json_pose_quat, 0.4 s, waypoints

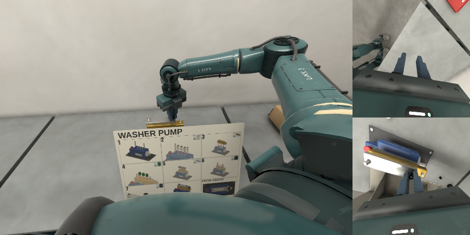R 472 -235 177, -1 -1 -100, 13 -99 1, 13. L 468 372 270, 0 1 -100, 100 0 0, 28. Base. Head -30 45. Camera 100 -41 589, 61 -35 -71, -50 -87 0
{"right": {"position": [0.472, -0.235, 0.177], "rotation": [0.003, 0.998, 0.065, -0.004], "gripper": 0.013}, "left": {"position": [0.468, 0.372, 0.270], "rotation": [0.003, -0.707, -0.707, -0.002], "gripper": 0.028}, "base": [0.000, 0.000, 0.000], "head": [-0.519, 0.784]}

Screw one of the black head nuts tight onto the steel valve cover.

{"right": {"rotation": [0.003, 0.995, -0.096, -0.005], "gripper": 0.000}}
